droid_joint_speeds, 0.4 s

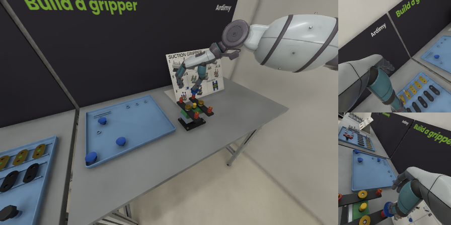R joints 139 68 -100 109 116 -52 -26, 698 -241 175, 8 11 -99, 47 87 14, 45, tips 22 26 153, 34 92 155, 9 92 154. L joints 45 81 36 116 88 -104 21, 504 548 357, 0 0 -100, -100 0 0, 119, tips 21 14 152, 30 -130 154, 6 -130 154. Torso joints 367. Base. Head -15 42. Camera 236 -21 444, 72 -19 -66, -26 -97 0

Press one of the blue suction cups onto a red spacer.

[-0.01, 0.00, 0.00, 0.00, 0.00, 0.01, -0.01, 0.56, -0.004, -0.010, 0.001, 0.000, 0.000, 0.000, 0.000, 0.000, 0.000, 0.00, 0.00, 0.00, 0.00, 0.00, 0.00, 0.00, 0.00, 0.000, 0.000, 0.000, 0.000, 0.000, 0.000, 0.000, 0.000, 0.000, 0.000, 0.000, 0.000, 0.000, 0.00, 0.00]
